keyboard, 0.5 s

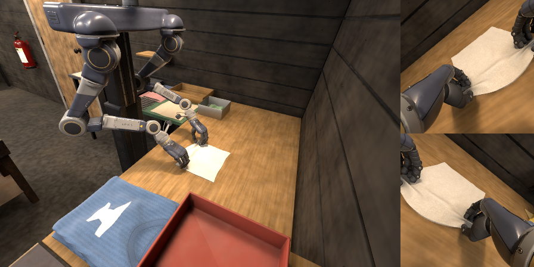R -69 653 708, 9 99 10, 93 -5 -36, 17, tips 16 36 121, 21 66 124, 4 71 124, -13 69 122, -28 71 110. L 19 653 880, -3 99 -12, -84 4 55, 17, tips 16 -36 121, 21 -65 124, 4 -70 124, -13 -68 121, -28 -70 110. Base. Camera 1469, 3 55 83, 100 -5 0

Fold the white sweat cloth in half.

R> d1 l1 x17 thumb 0 5 -1 index 0 -4 0 middle 0 -5 0 ring 0 -5 0 little 0 -4 0 L> d1 s1 x12 thumb 0 -6 0 index 0 4 1 middle 0 5 0 ring 0 3 0 little 0 4 0
